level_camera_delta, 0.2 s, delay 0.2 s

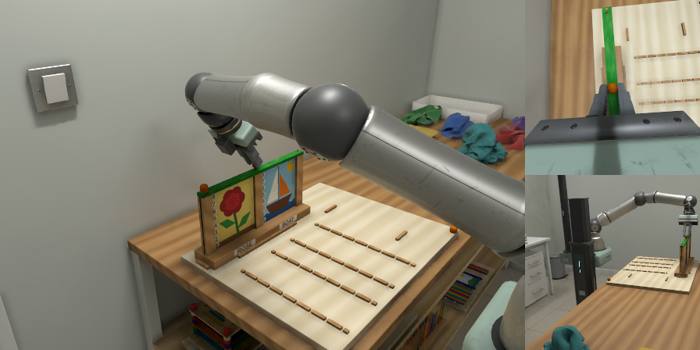R -28 368 925, 40 82 42, 73 -1 -68, 16. Base. Camera 593, -1 40 92, 100 2 0

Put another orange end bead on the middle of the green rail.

R500508500500500500484 B500500500
